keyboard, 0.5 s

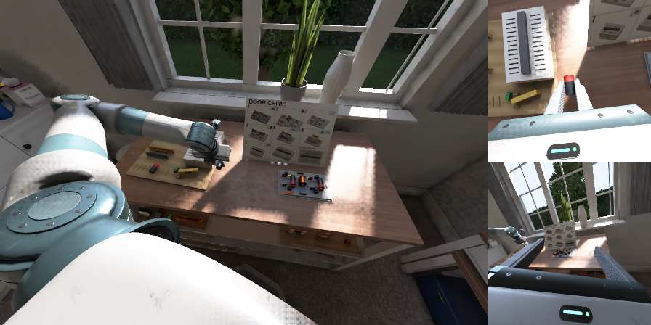R 499 337 -98, -17 7 98, 91 38 13, 128. L -108 548 462, 6 92 39, 99 0 -15, 24. Base. Head 30 50. Camera 652, 0 76 65, 100 0 0

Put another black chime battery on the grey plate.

R> d1 L> d118 f8 s14 x24
